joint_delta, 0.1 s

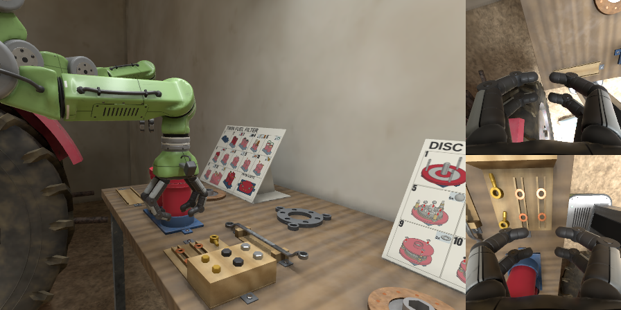R joints -4 -40 79 52 144 112 -33, 412 -175 886, -1 0 -100, -100 -1 1, 38, tips 18 -28 131, 18 25 131, -18 26 131, -18 -25 131. L joints 30 15 62 29 49 -134 96, 529 458 1031, 0 0 -100, -24 -97 0, 15, tips 19 15 131, 18 -16 131, -18 -15 131, -18 16 131. Torso joints 819. Base. Camera 195 -734 1109, 54 83 -14, 84 -54 2

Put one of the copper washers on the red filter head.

R499526449491526448527490t500505498i500489496m500488496r500512496 L500500500500500500500501t500500500i500500500m500501500r500500500 B500500500
